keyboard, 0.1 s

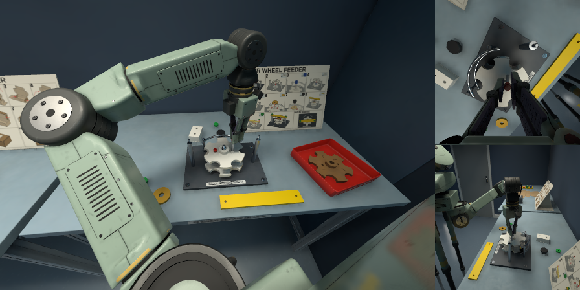R 60 311 375, -1 100 0, 57 0 -82, 13. Base. Head -25 43. Camera 462, 0 69 73, 100 0 0

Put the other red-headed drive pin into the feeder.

> f2 x13
